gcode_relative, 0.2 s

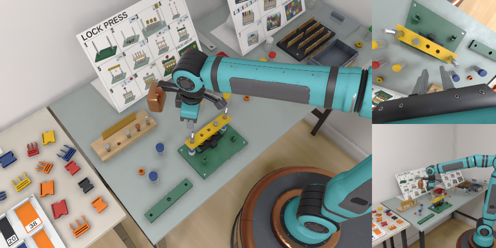R 546 51 131, 0 0 -100, -32 95 0, 29. Camera 304 525 949, 26 -47 -84, -88 -48 0

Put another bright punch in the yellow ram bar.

G91 G1 X36.1 Y28.2 Z-6.8 A-0.1 B0.1 C0.6 S29.2
